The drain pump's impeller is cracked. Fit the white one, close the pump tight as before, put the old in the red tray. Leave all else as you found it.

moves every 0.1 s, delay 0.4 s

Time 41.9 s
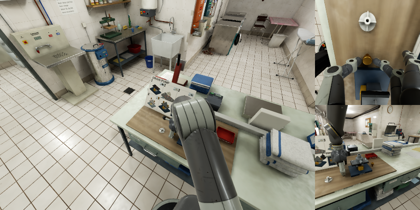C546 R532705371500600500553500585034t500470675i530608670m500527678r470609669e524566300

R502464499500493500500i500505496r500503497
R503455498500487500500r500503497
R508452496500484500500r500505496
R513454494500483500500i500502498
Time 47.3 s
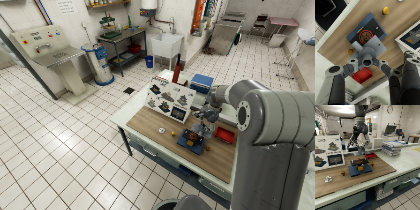C546 R583667366499600501476499597023t500474675i530607671m500521678r470607671e557548287

R507543517
R505546511
R502544505
R500535501i500500499r500501499
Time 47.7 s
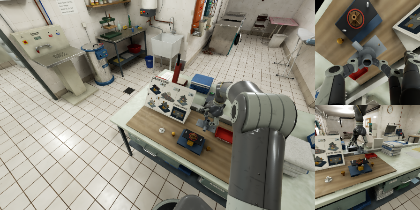C546 R592674378499600500476499597023t500475675i530608670m500521678r470607670e560558297

R499523499
R499511499i500499500r500500499
R500504499i500495502r500498501
Ri500493503r500496502
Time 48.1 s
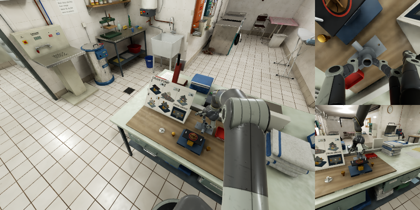C546 R594693383499600500476500597023t500475675i530604673m500521678r470604673e563571306

R500500500i500494503r500494503
Ri500495502r500496502
Rt500506498i500499500m500491497r500499500
Rt500501500i500503499m500499500r500503498
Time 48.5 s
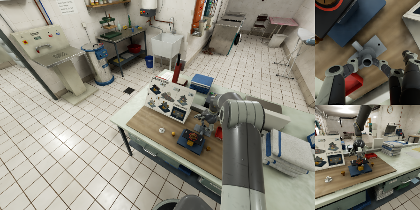C546 R594700383499600501476499597023t500475675i530603673m500521678r470604672e564574308

Rt500498500m500501500
Rt500497500m500503500r500503499
Rt500496500m500503500
Rt500496500m500504500
Rt500498500i500505497m500504500r500505497
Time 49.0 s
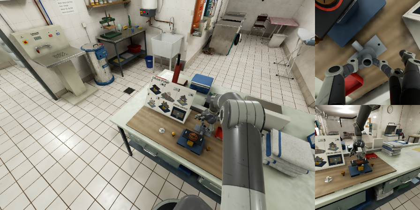C546 R594700383499600501476498597027t500473676i530600674m500523678r470602673e564574308

Ri500514491r500513491
Ri500516490m500502500r500514490
Ri500516489r500514490
R500494500t500499500i500512491m500501500r500510492
R500483500i500508493r500507494
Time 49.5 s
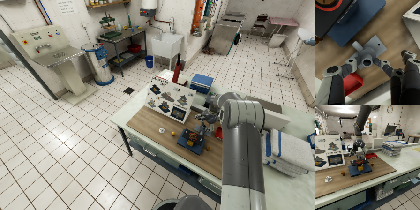C546 R594700383499600501476499597035t500469676i530605671m500528678r470607670e564574308

R499471497i500505495
R497463492501500500500r500503497
R493463482r500503497
R487469471501501500500i500501499
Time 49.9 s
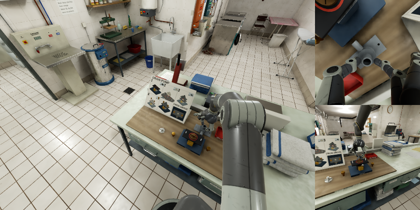C546 R594698383499600501476498597036t500469676i530621661m500529678r470621660e564573307

R479479464i500501500r500503497
R469489461500500501500r500503497e481469473
R461496465500500501500r500503497
R455499473500500500500r500503497
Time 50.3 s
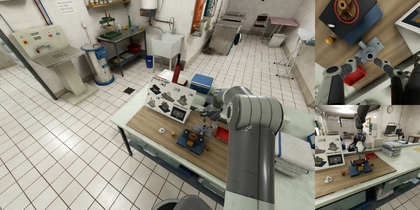C546 R591682376500600504477496597037t500469676i530624657m500529678r470619662e561558297

R459500482500500500500
R468500489500500501500r500505496
R481500494500500501500r500506495
R492500498
